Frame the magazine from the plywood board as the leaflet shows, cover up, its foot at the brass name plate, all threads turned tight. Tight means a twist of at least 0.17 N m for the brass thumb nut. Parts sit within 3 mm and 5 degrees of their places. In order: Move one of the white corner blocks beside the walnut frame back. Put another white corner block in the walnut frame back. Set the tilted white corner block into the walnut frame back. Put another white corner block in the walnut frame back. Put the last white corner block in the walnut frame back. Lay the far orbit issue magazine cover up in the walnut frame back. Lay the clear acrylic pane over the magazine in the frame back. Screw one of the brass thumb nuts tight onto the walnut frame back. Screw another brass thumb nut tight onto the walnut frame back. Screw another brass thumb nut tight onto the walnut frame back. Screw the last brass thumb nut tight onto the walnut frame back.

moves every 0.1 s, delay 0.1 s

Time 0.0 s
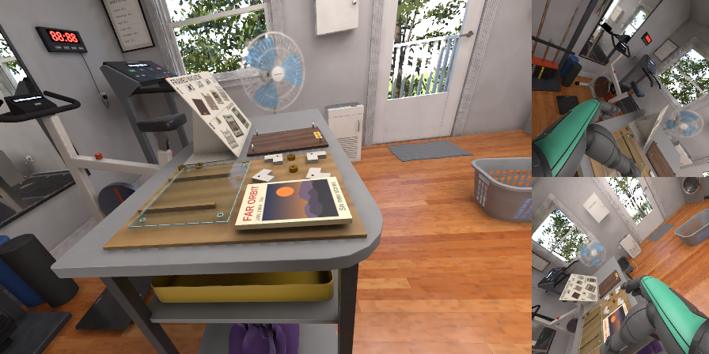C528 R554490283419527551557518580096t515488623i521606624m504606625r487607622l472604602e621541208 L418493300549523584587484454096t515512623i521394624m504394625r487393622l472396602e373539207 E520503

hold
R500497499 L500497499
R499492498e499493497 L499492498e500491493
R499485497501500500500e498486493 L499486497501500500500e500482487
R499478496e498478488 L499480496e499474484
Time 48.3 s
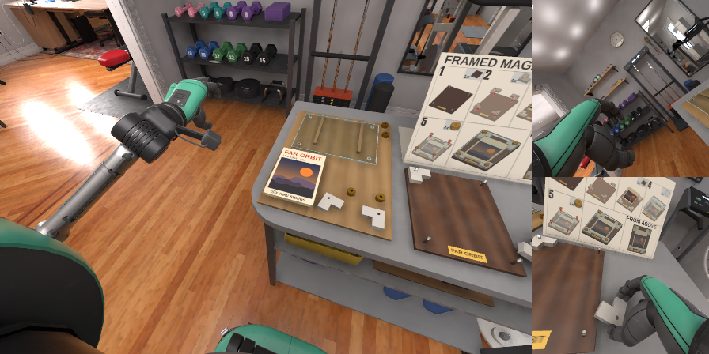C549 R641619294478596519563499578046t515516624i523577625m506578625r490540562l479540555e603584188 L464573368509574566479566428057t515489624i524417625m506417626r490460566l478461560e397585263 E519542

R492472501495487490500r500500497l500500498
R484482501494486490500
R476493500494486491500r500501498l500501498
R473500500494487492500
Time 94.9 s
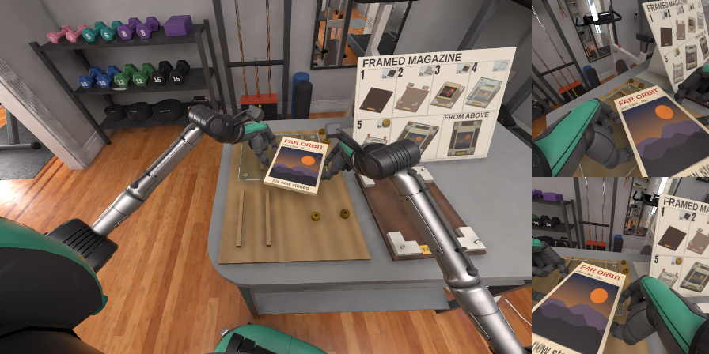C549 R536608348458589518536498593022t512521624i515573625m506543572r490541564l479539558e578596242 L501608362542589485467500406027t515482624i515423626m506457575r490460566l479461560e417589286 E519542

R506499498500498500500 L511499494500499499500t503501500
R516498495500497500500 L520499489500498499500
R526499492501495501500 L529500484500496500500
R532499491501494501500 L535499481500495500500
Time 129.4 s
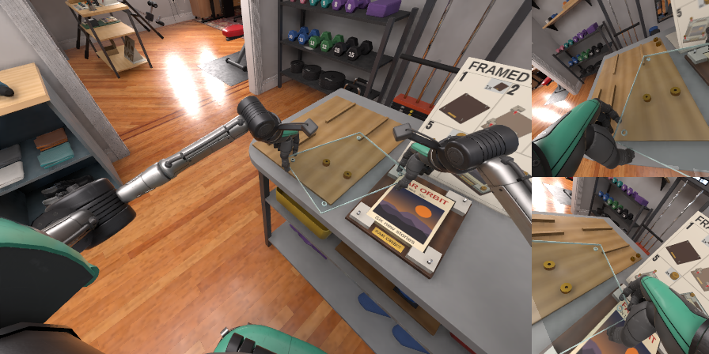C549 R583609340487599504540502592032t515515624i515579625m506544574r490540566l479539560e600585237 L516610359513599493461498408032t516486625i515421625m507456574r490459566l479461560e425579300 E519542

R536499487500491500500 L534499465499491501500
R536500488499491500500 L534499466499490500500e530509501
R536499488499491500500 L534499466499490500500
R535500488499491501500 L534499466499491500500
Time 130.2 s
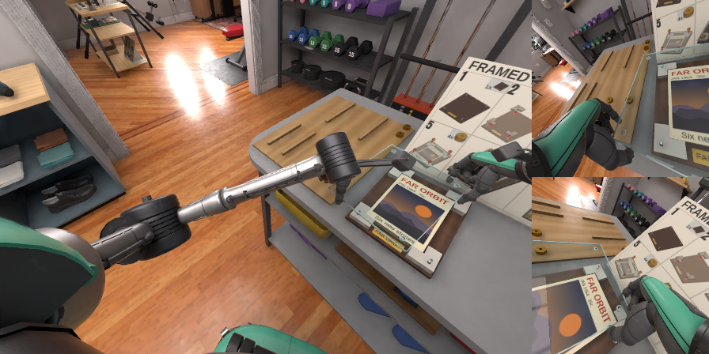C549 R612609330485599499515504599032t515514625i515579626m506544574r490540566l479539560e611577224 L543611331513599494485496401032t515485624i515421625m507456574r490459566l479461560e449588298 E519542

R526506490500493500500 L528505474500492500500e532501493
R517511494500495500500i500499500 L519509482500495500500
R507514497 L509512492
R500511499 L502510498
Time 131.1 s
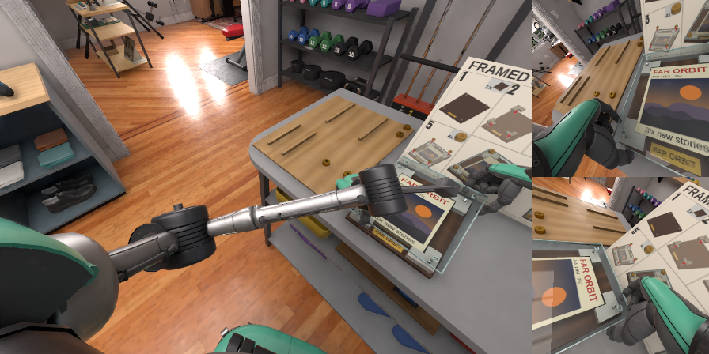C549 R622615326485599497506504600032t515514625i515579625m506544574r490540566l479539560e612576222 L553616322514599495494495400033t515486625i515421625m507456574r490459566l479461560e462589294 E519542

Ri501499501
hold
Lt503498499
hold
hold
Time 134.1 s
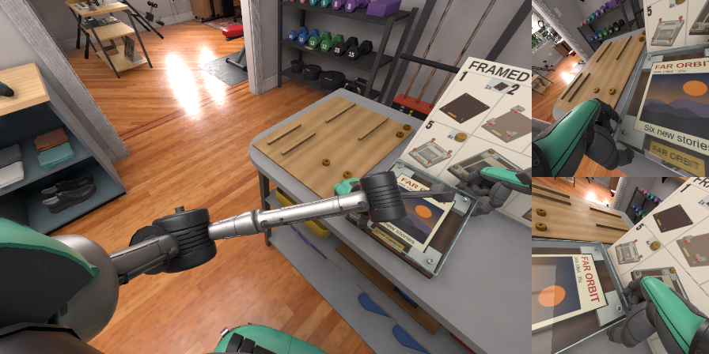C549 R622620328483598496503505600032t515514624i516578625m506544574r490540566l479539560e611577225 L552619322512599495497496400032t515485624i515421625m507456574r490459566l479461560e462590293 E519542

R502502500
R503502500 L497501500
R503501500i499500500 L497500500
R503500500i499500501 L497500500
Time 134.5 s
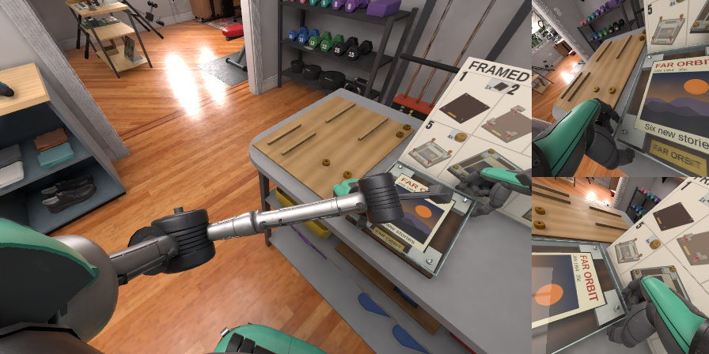C549 R623621328483598496503505600032t515514624i516578625m506544574r490540566l479539560e611577225 L551620322512599495497496400032t517485624i515421625m507456574r490459566l479461560e462591293 E519542

L498500501t500499500
Ri500501500 L498500500
Lt499499500
Lt498500500
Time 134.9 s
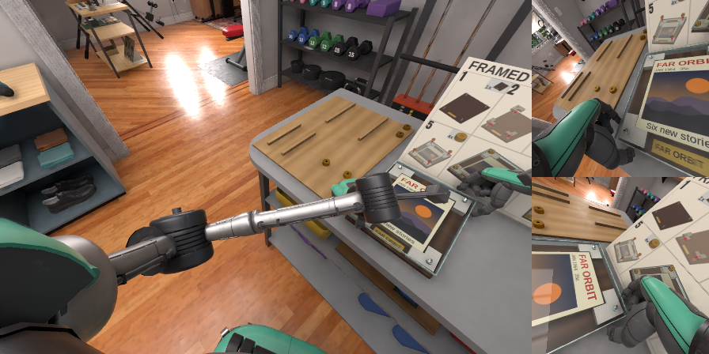C549 R623621328483598496503505600032t515514624i515579625m506544574r490540566l479539560e611577225 L551620322512599495497495400031t517485624i515421625m507456574r490459566l479461560e461591293 E519542

Lt498501500
hold
Rt500499500i500501500 Lt499502500i500499500
R501499500t500495500i500505500 Lt499506500i500495500
R502499501 L499499500t500505500
R502497501 L498497500
R501494500 L498494500
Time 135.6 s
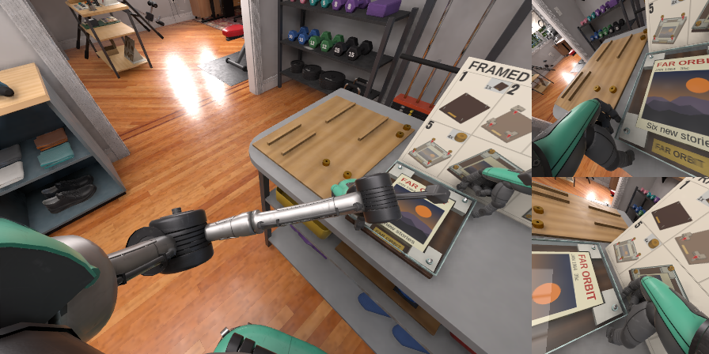C549 R624621329483598496503505600038t515511624i515583625m506544574r490540566l479539560e611577226 L551620322512599495497495400038t515489624i515417625m507456574r490459566l479461560e461591293 E519542

R501490499 L498490500t500501500
R501486500 L498485500
R501488500 L499478501
L499472503
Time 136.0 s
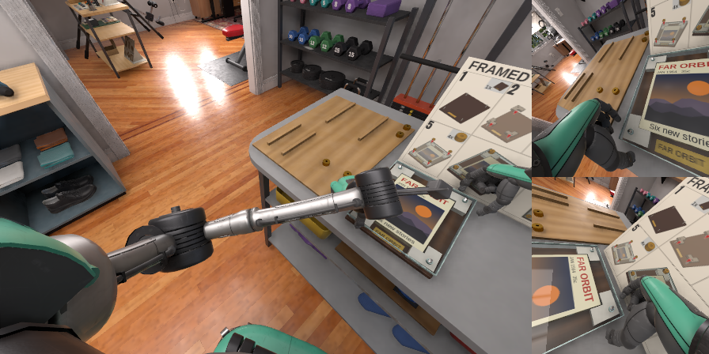C549 R624617329483598496503505600039t515510624i515584625m506544574r490540566l479539560e611576226 L550616322512599495497496400040t515491624i515416625m507456574r490459566l479461560e461590293 E519542

L498473515501502501500
L496480530502504502500e499485516
L494490541502505503500e495484518
L493495546501505503500e494485515
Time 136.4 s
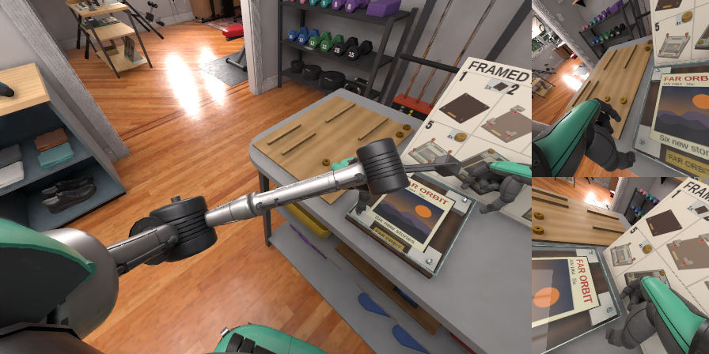C549 R625616329483598496503505600039t515510624i515584625m506544574r490540566l479539560e612576226 L549606328510599496495497400040t515491624i515416625m507456574r490459566l479461560e462586298 E519542

L493498544501505503500e495487512
L494499541502504502500
L496500527502503501500
L498500512
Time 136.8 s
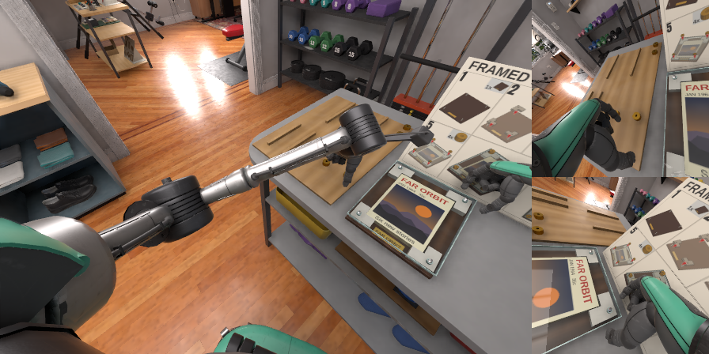C549 R625616329483598496503505600039t515510624i515584625m506544574r490540566l479539560e612576226 L546605346505600497488498401040t515491624i515416625m507456574r490459566l479461560e460580303 E519542

hold
hold
hold
Lt500501500i501498500m500500501
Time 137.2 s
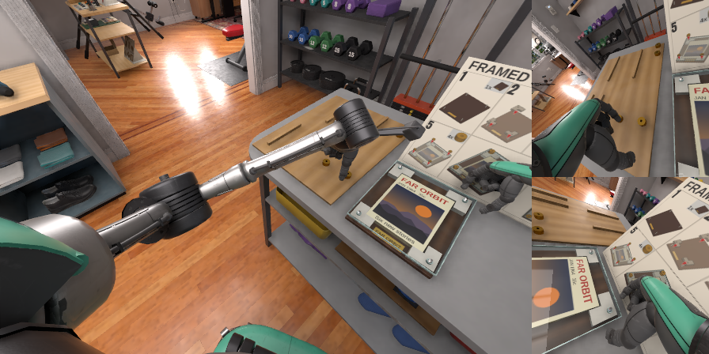C549 R625616329483598496503505600039t515510624i515584625m506544574r490540566l479539560e612576226 L546605349505600498487499401040t515491624i515416625m507456574r490459566l479461560e460580304 E519542

Lt500506501i503491501m499498516
Lt500514500i505486501m498484537
L500499500t500518499i506486500m499452546
Lt500514498i506488498m501443531
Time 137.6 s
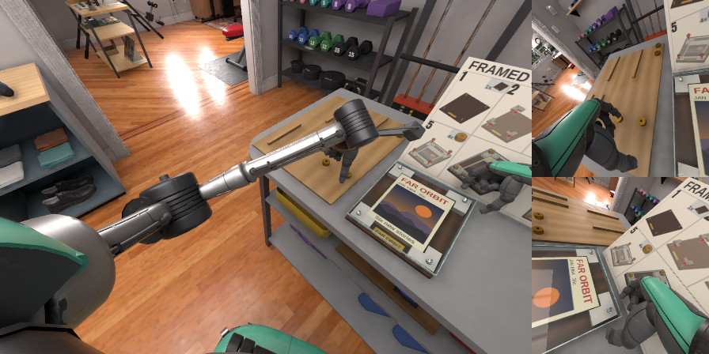C549 R625616329483598496503505600039t515510624i515584625m506544574r490540566l479539560e612576226 L546605349505600498487499401061t515501625i519403626m505448605r490459566l479461560e460580303 E519542

Lm502460510
Lm501480500
hold
Li500501500m500502500
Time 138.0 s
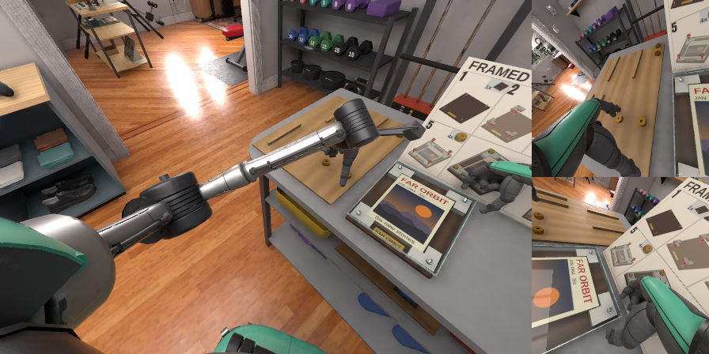C549 R625616329483598496503505600039t515510624i515584625m506544574r490540566l479539560e612576226 L546605349505600498487499401096t515512623i524395624m506396625r490459566l479461560e460580304 E519542

R499492499 L499500502t500494501i500507501m500510500
R499482499501501499500 L499501505500501501500t500489501i500511500m500512500
R499474498503502497500 L498501508t500487501i500508499m500512500
R497473495506504495500 L499500509t500488500i500505498m500512500
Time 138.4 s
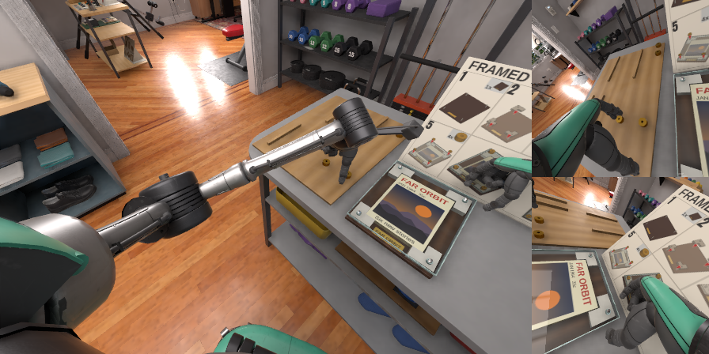C549 R624611328484599497504504600039t515510624i515584625m506544574r490540566l479539560e612575225 L545605350504600498486498401082t515503624i523406627m506406625r490459566l479461560e460580304 E519542

R495475492508505494500 L498500510501501500500t500488500i500507499m500512500
R494478491508506493500e508494473 L498501511501502501500t500488500i500512500m500512500
R494480492509506493500 L498501512t500488500i500513500m500512500
R494482493509506493500 L498501513501501501500t500489500i500513500m500505500
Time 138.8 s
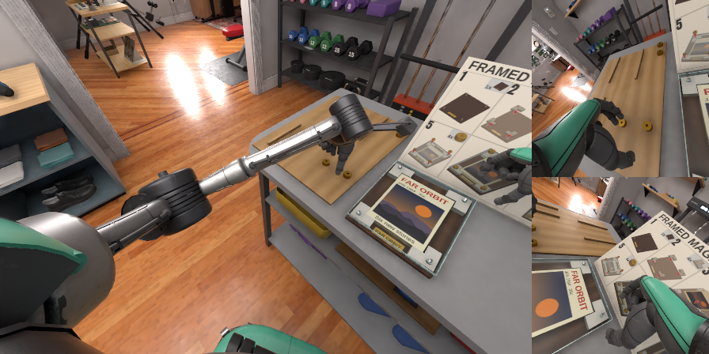C549 R623601326494599509512492599039t515510624i515584625m506544574r490540566l479539560e615573217 L545606355503600498484499401054t515488624i523417625m506421625r490459566l479461560e460578305 E519542

R494484492509506494500 L498501513501501501500t500492500i500505500m500505500
R495484492509506494500 L498502513501502501500t500498500i500504500
R495484492509505494500 L498501513i500501500m501500500
R494483492509505494500 L498502513500501501500t501488497i500507499m500505498r500500499l500500498
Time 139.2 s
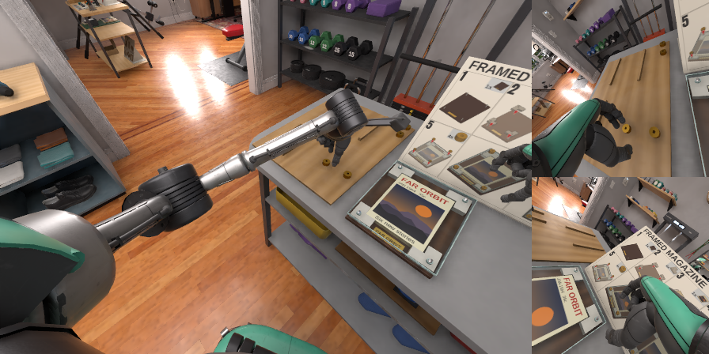C549 R621593323505597524519476595039t515510624i515584625m506544574r490540566l479539560e617571205 L544607361502600499482499402038t515480625i523427625m506428625r490459566l479461560e460577306 E519542

R494484492509506494500 L498502512501501501500t500498500i500502500m500501500r500501500l500500499
R494484492510506494500 L498502511t501490498i500505499m500506499r500500499l500500499
R495484493510505494500 L498503510501501500500t499504501i500499501m500498501r500500501l500500501
R495484493510505494500 L499503509500502500500m500498501
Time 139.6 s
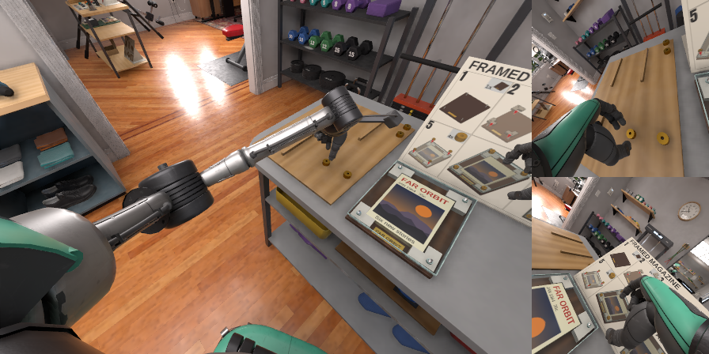C549 R619587320514593535524463590039t515510624i515584625m506544574r490540566l479539560e616571200 L543608365501600500481500402026t516472623i523431625m506432624r490460566l479461559e461576306 E519542

R494485493510505495500 L499504508
R494485492510505495500 L499504507i500499500
R495485492510505495500 L499505504t500501500
R495485493510505495500 L500505502501500500500
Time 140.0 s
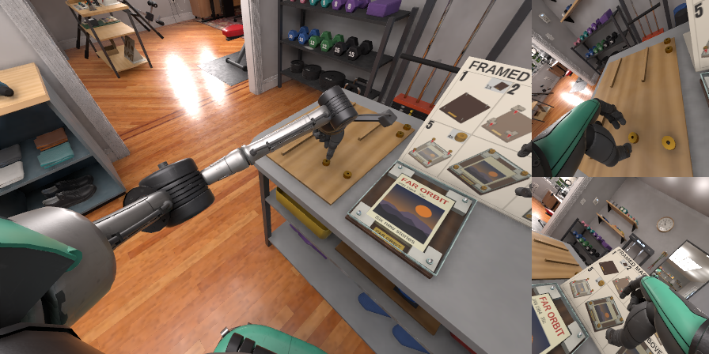C549 R618581318524585546526448581039t515510624i515584625m506544574r490540566l479539560e613575195 L542610368501600499480499402033t515477624i523429626m506429625r490460567l479461560e461575307 E519542

R495487494509505496500 L500506500
R496489495508504497500 L500506500
R497491495506503497500 L500506500
R498492496505502497500 L500505500
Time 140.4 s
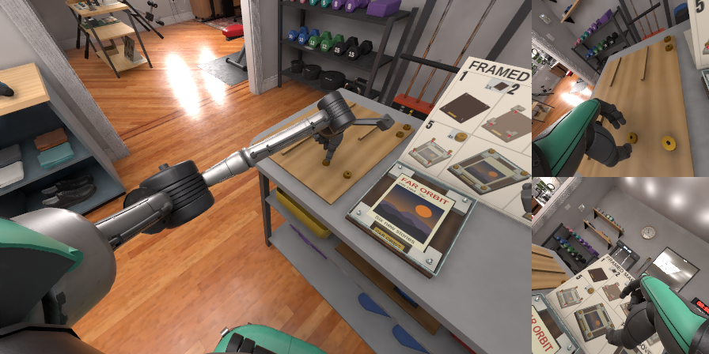C549 R616575316532577555528437572039t515510624i515584625m506544574r490540566l479539560e607581192 L543612369500600500480500402034t515477624i523429626m506429625r490460567l479461560e461576306 E519542

R499495497504502498500
R499498499
L500500500
hold
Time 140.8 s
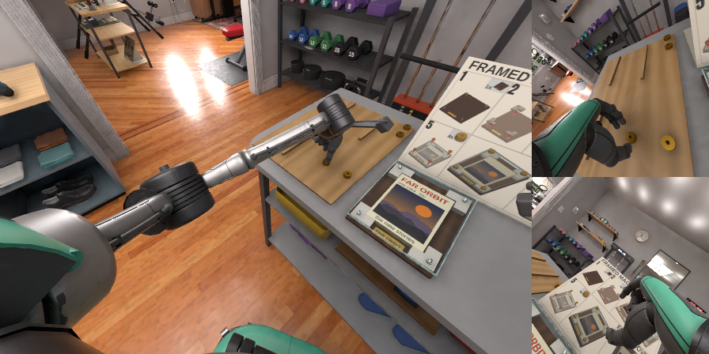C549 R616573315535574558528433569039t515510624i515584625m506544574r490540566l479539560e604584191 L543613369500600500480500402034t515477624i523429626m506429625r490460567l479461560e461576306 E519542

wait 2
L499508500500501501500
L499516500
L499519500e499502498
L500515500
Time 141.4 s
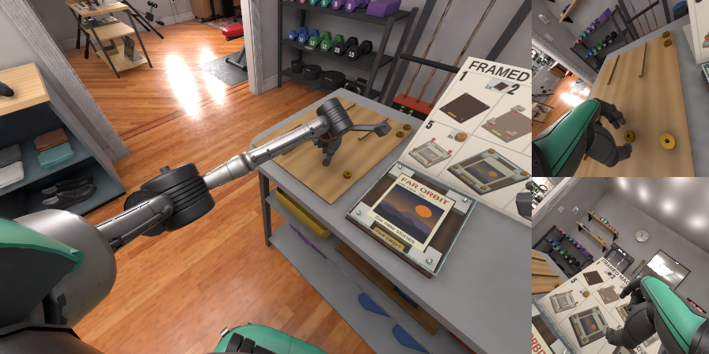C549 R616573315534574557528433569039t515510624i515584625m506544574r490540566l479539560e605584191 L542616369499600500479500402034t515477624i523429626m506429625r490460567l479461560e461577305 E519542

L499511500
L500509499
hold
L500505500499500500500
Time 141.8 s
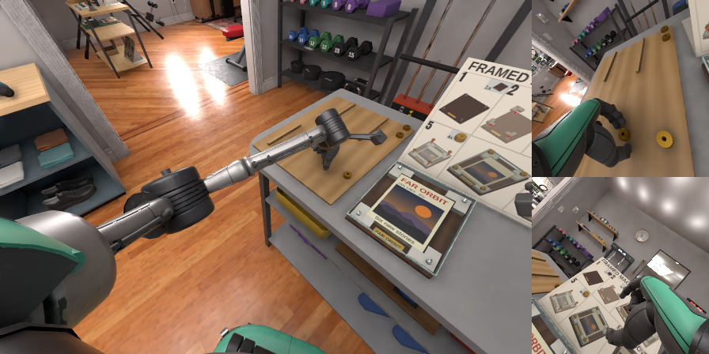C549 R616574315535574557528433569039t515510624i515584625m506544574r490540566l479539560e605584191 L543621369500600501479500402034t515478624i523429625m506429625r490460567l479461560e461578305 E519542

hold
hold
L500502499t501498500i501502500m500502500
L500500499t501492500i500508500m500508500
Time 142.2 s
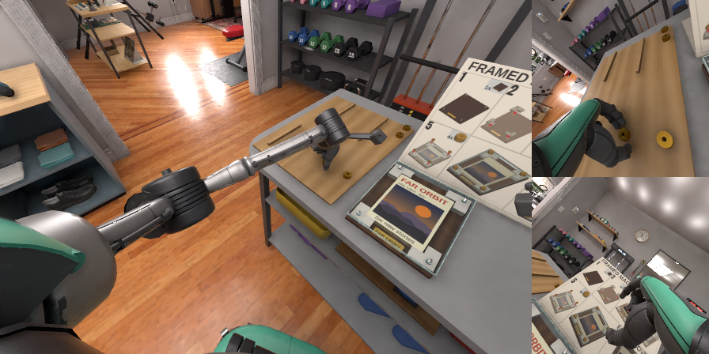C549 R616574315535574557528433569039t515510624i515584625m506544574r490540566l479539560e605584191 L543621369500600500479500402034t514478624i523429625m506429625r490460567l479461560e461578305 E519542

L500499499t501489500i500511500m500511500
Lt500495499i500503499m500502499r500500499l500500499
Lt501488497i499506498m500505498r500500497l500500497
Lt501484495i499507498m500507497l501500497
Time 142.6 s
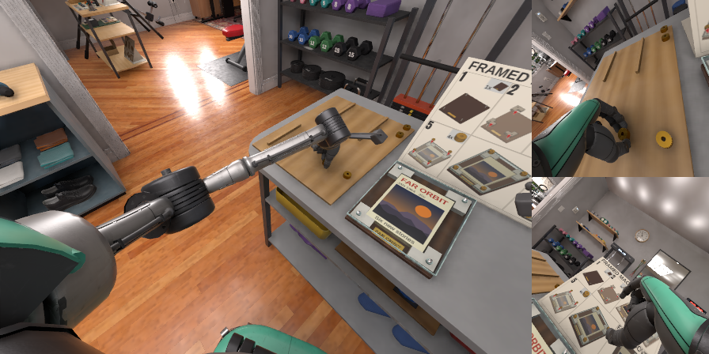C549 R616574315534574557528433569039t515510624i515584625m506544574r490540566l479539560e604584191 L543621369500600500479500402019t515470624i524436625m506436625r490459566l479461559e461578305 E519542

Li499508498r500500497l501499497
L500498500r500500497l501499497
L500489500i499508497m499507497
L500479500r500500497l500500498
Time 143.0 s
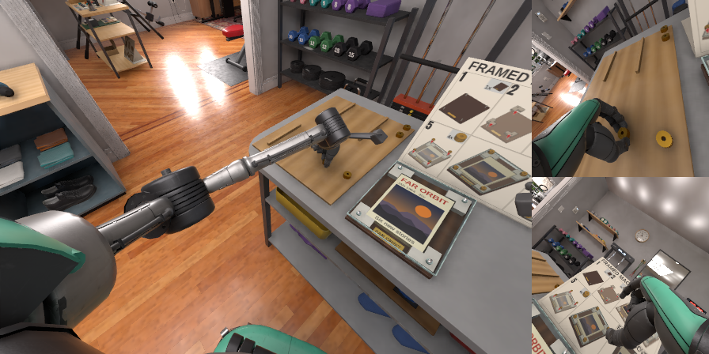C549 R616574315534574557528433569039t515510624i515584625m506544574r490540566l479539560e604584191 L542619369500600500479499402015t516467623i524438625m506438624r490460561l479460555e461577305 E519542

L501473500i499508498l500500498
L500473500r500500497l500500498
L500482500
L500493500r499499498l500499499
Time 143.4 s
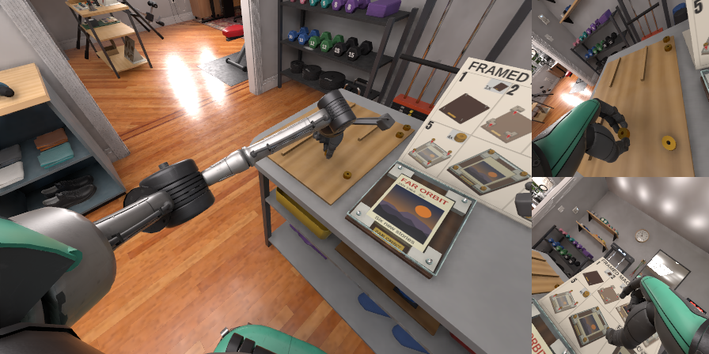C549 R616574315535574557528433569039t515510624i515584625m506544574r490540566l479539560e604584191 L543610369500600500479500402014t516467623i524438625m506438624r491460559l479460553e461575307 E519542

L500499500
hold
Lr500499499l500499499
hold
L500499500
Lr500499499e506509494
Le510515488
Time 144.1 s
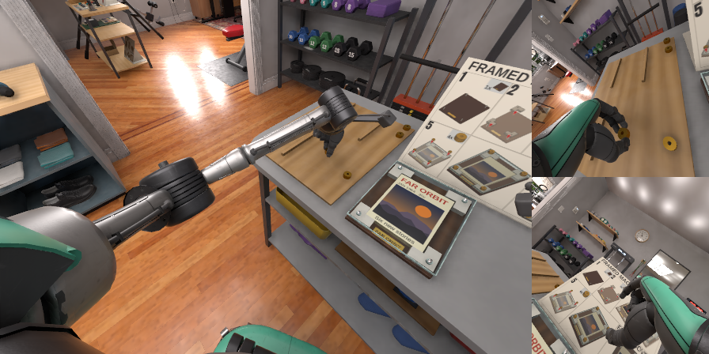C549 R616574315534574557528433569039t515510624i515584625m506544574r490540566l479539560e604584191 L543609369500600500479500402014t516467623i524438625m506438624r490458557l478458551e462576306 E519542

Le513517484
L500499500e511512487
Le506507492
hold
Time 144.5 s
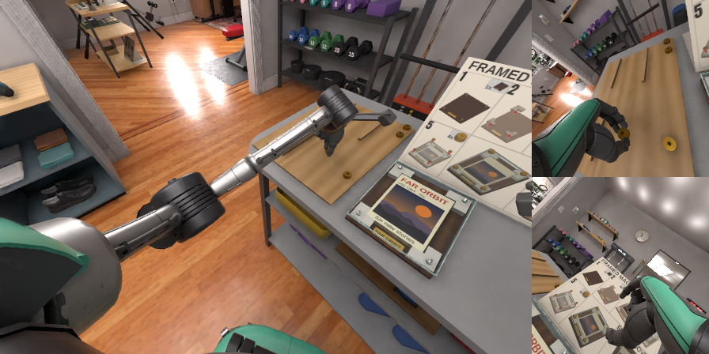C549 R616573315535574557528433569039t515510624i515584625m506544574r490540566l479539560e604584191 L543609369500600499479499402014t516467623i524438625m506438624r490457556l478458551e466580302 E519542

hold
Ri500501500
Rt500496501i501505501m499500508
Rt500489501i504513501m499506527
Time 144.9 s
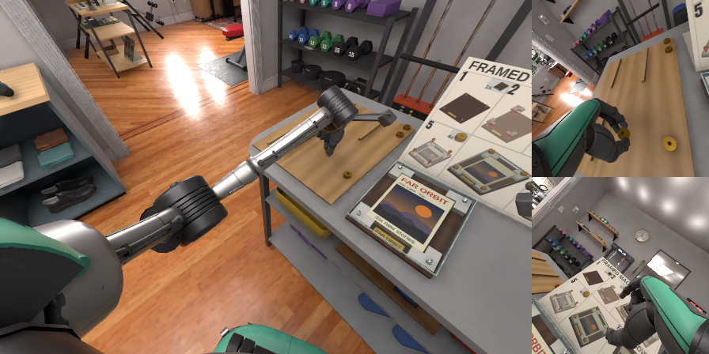C549 R616573315534574557528433569040t515509624i515585625m506544575r490540566l479539560e604584191 L543609369500600499479499402014t516467623i524438625m506438624r490457556l478458551e466581301 E519542

Rt500483500i506514500m499532545
Rt500484498i504511499m501553539
Rt500490498i503507499m502549521
Ri503505499m500529503
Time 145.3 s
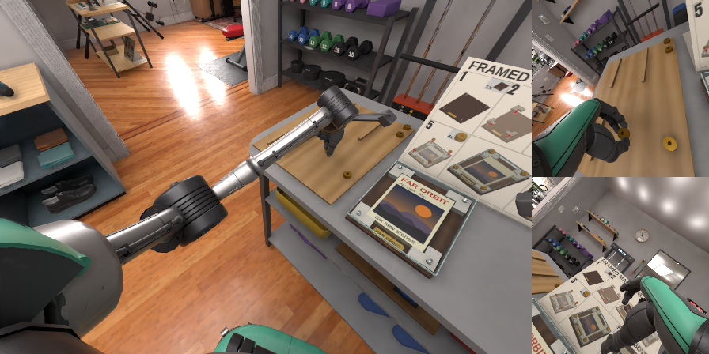C549 R616573315534574557528433569087t515491624i521602625m506584625r490540566l479539560e604584191 L543609369500600499479499402014t516467623i524438625m506438624r490457556l478458551e466581301 E519542

Rm500515499
hold
R497501502498499500500t500504501i500495501m500493500 L496498500501500500500
R488506508495497501500t500510501i500489501m500487500 L485493500504501500500
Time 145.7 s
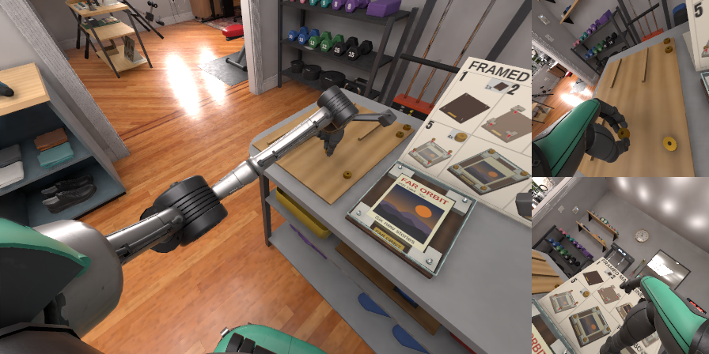C549 R616573315534574557528434569096t515488623i524605625m506605625r490540566l479539560e604584191 L543609369500600500479499402014t516467623i524438625m506438624r490457556l478458551e466581301 E519542

R480511514492496501500t500513501i500488500m500487500 L474488499507501499500e469508501
R473514519490494501500t500513500i500489499m500488500 L466484498509501499500e460508500
R469515521489493501500t500512500i500489500m500488500 L463483497510500499500t500487496i498508497m501506498e459508497
R469515522488493501500t500513500i500487500m500488500 L462482498510500499500
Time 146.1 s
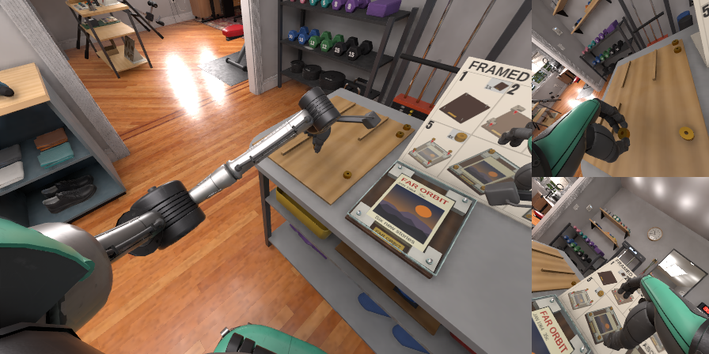C549 R605580322529582549523444580066t515505624i524587625m506585625r490540566l479539560e608583201 L530603369501599512478512403014t515467623i524438625m506438624r490457556l478458551e451584301 E519542

R469516522488493502500t500513500i500487500m500488500 L462482498510501498500
R469516522489493503500t500511500i500488500m500490500 L462482499510501499500
R469517522489492503500t500508500i500495500m500495500 L461482498510500499500
R470516521489492503500t500502500i500497500m500498500 L461483498509500499500
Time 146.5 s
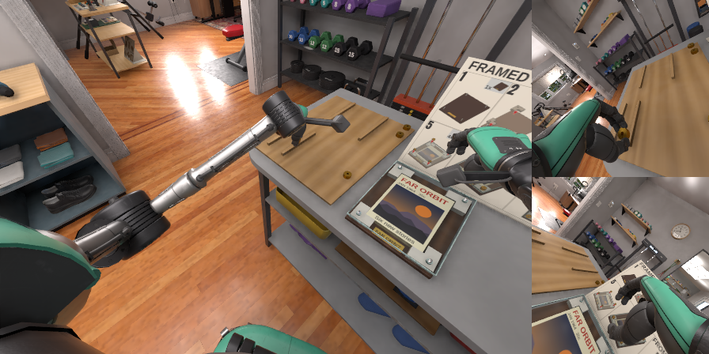C549 R594586330523589539517457589040t515519624i524573625m506573625r490540566l479539560e607584213 L516597369503597525477525406014t515468624i524439625m507438625r490457556l478458551e439586298 E519542

R470516521489492503500t500503500m500499500 L462483498509501499500
R469516522490492503500t501506499i500496499m500496499l500500499 L462483499510501499500e458493488
R469517522490492503500t500501500i500499500m500499500l500501500 L462483499510500499500e458490486
R470517522490492504500t500499500l500501500 L462483499510500499500
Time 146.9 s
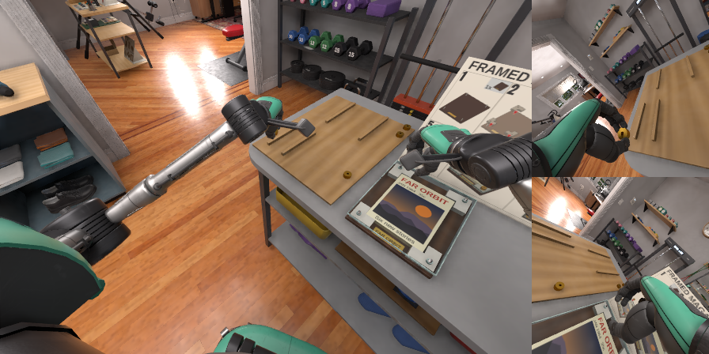C549 R581593338516595526508472596031t515524624i524570625m506570625r490540566l479539559e602586227 L500589369505592539477539411014t515468624i524439625m507438625r490457556l478458551e422585293 E519542

R470516522490492504500m500502501l500500501 L462482498510501499500
R470517521490492505500 L462483498510501499500
R469516522491492505500 L462483498510500499500
R470517522491492505500 L463483499510500498500
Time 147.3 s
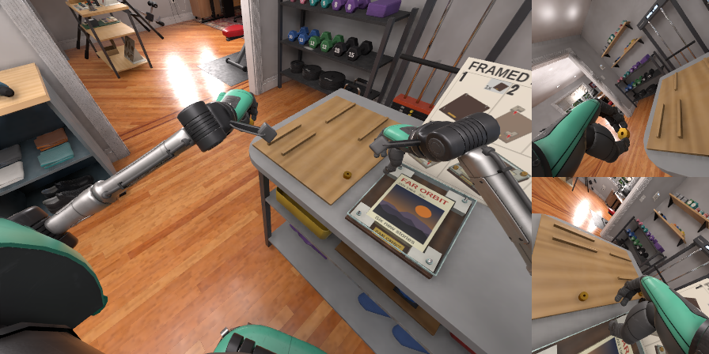C549 R568601347508599513498487599035t515522624i524571625m506571625r490540566l478539560e596586241 L485582369507585551477552417014t515468624i524439625m507438625r490457556l478458551e405579286 E519542

R472517520491492504500t500501500 L464484499510500499500e463470477
R477517517493494504500 L468486499509500499500
R482517512495496503500 L474488498507500499500
R490517507498497502500 L480490499505500500500
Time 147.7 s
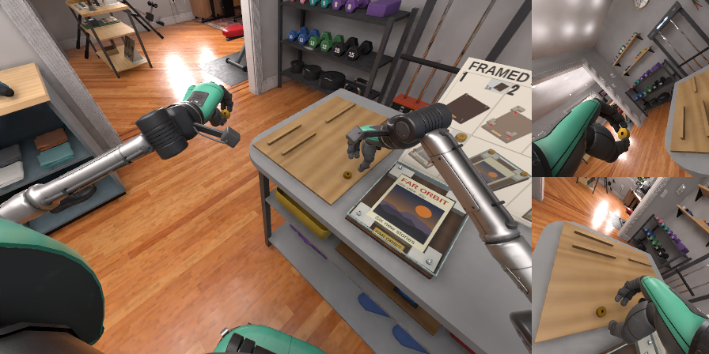C549 R557608354501600501488499599034t515522624i524571625m506572625r490540566l478539560e588584252 L471576369509578562478563425014t515468624i524439625m507438625r490457556l478458551e390568276 E519542

R497513503 L486493499504501500500
R500508500500500501500 L492496499
hold
hold
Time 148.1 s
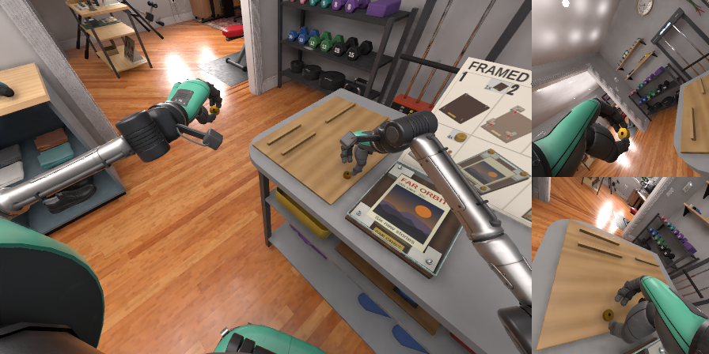C549 R555613356499600500486500599034t515523624i524571625m506572625r490540566l478539560e585584254 L466573368510575566478566428014t515468624i524439625m507438625r490457556l478458551e385563271 E519542

hold
Lt502487496m499507497
L500500500
hold
L499500500
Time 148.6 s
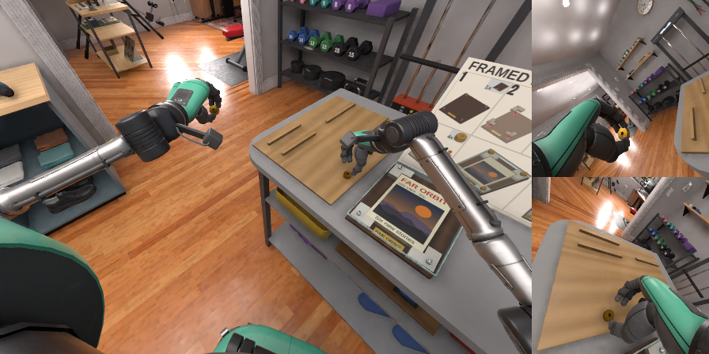C549 R555612356499600500486500599034t515523624i524571625m506572625r490540566l478539560e585584253 L466573368510575566478566428014t516468624i524439625m506439624r490457556l478458551e385563271 E519542

hold
hold
hold
R500508499500500499500 L500499500
R499517497
